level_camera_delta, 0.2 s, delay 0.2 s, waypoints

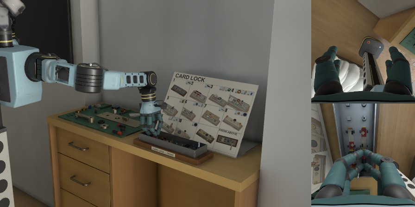R -8 551 1508, 13 98 -12, -66 0 -75, 0, tips 19 -6 131, 19 7 131, -19 7 131, -19 -5 131. L -744 356 1985, 0 100 0, 98 0 -17, 112, tips 19 66 131, 19 -66 131, -19 -66 131, -19 66 131. Base. Camera 613, 0 27 96, 100 0 0

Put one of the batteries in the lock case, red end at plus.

R500478500500500500516t500489500i500510500m500508500r500489500 L500499500499501500500 B500500500
